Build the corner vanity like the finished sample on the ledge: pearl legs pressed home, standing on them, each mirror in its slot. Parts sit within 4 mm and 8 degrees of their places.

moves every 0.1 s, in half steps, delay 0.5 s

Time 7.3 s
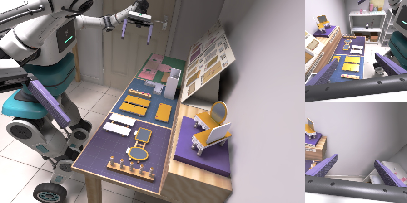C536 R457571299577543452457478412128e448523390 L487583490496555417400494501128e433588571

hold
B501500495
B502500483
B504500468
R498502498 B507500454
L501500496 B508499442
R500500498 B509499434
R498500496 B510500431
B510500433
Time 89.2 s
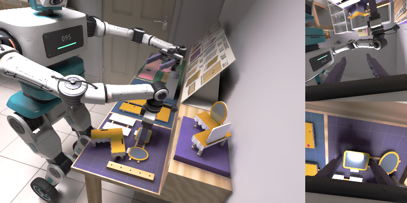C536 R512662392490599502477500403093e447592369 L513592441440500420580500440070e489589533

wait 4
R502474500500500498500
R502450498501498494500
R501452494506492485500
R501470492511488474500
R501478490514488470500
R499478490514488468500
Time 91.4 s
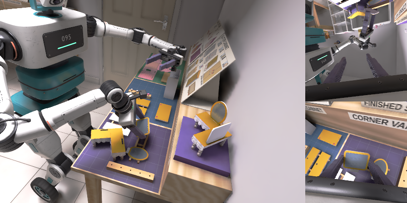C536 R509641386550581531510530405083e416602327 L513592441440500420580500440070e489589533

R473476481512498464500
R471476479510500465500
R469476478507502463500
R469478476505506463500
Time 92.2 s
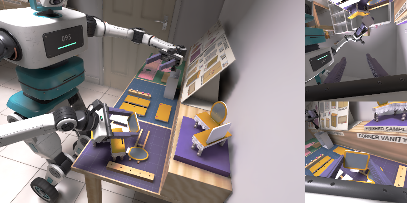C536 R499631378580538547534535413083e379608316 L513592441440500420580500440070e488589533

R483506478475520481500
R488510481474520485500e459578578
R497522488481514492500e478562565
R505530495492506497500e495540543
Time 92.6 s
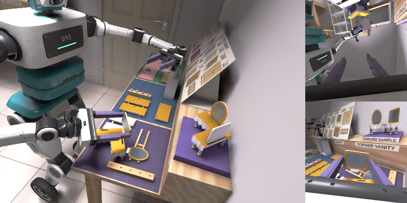C536 R492627373590517540536524410083e363610317 L513592441440500420580500440070e489589533

R508522499498502500500e501520522
R502508502e501506506
hold
hold
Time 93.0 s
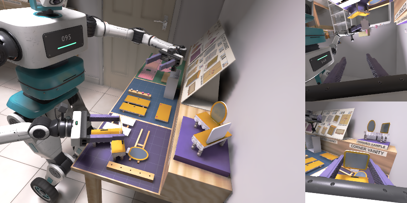C536 R488628369596511527526504404083e352626331 L513592441440500420580500440070e489589533

R504512501
R506522503
R508520501
R506514501
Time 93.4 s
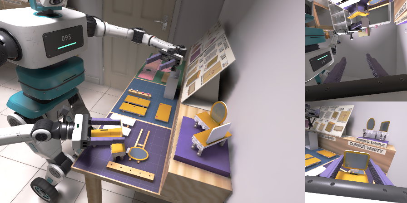C536 R489632369597511523523500403083e351631337 L513592441440500420580500440070e489589533

R504514501e503510512
R502512502
hold
hold
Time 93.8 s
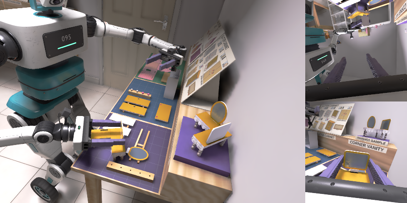C536 R490635369597511523523500403083e351632338 L513592441440500420580500440070e489589533

hold
R500508500
R500514500
R500510500
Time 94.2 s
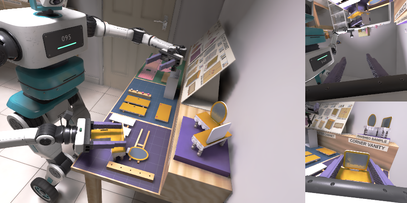C536 R491638370597511523524500403083e352634339 L513592441440500420580500440070e489589533

hold
hold
R500504500500500502510
R500504500500500502508
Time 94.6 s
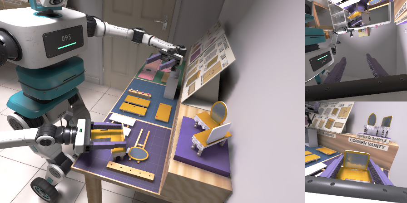C536 R491639369597511523523500403083e352634339 L513592441440500420580500440070e489589533

hold
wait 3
R500502500
hold
hold
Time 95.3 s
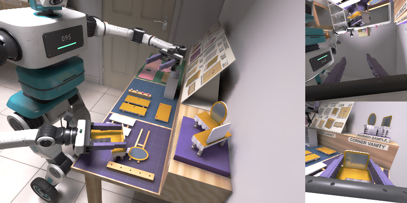C536 R491639369597510523523500403083e352634339 L513592441440500420580500440070e489589533

hold
R479490495
R461478491500500502500
R465462492500496514500
R481450496499494526500
R496448501498494531500
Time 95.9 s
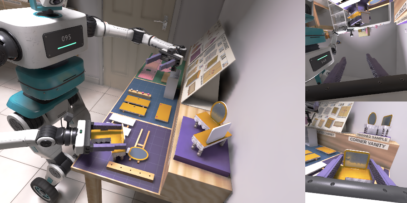C536 R491640369597511523523500403091e352634339 L513592441440500420580500440070e489589533

R504454503496494533500
R510460503496496535500
R516466500497498537500
R520474497494498535500
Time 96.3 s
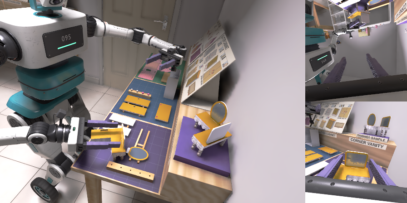C536 R485635368596515524524502403091e347629336 L513592441440500420580500440070e488589533

R524480497494500535486
R528486496494502535500
R530492498492502535500
R530500498492504535500
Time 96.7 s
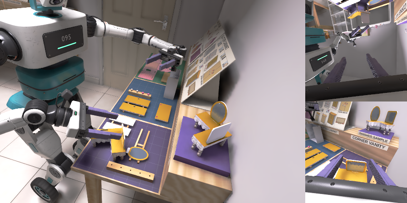C536 R485625368588539527527506404091e359623326 L513592441440500420580500440070e489589533

R532504496492506535500
R531512494494508533500
R530518494494510533500
R528524496492512533500
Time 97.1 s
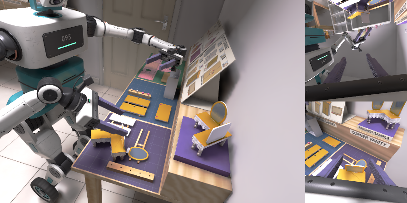C536 R491620368574562525525509404091e383617322 L513592441440501420580500440070e489589533

R528528496492512531500
R526534495494514531500
R522538495494514531500e552466530
R518542498494514531500e544464527
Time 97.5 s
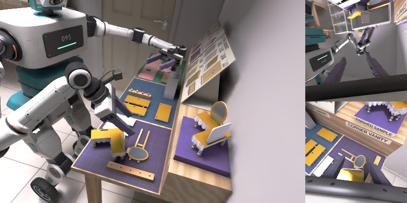C536 R498621367556581519518510402077e406610325 L513592441440501420580500440070e489589533

R514546496496516529500e542470531
R510552499496518529500e536474532
R506556499498518529500e537478536
R502556498497518527500
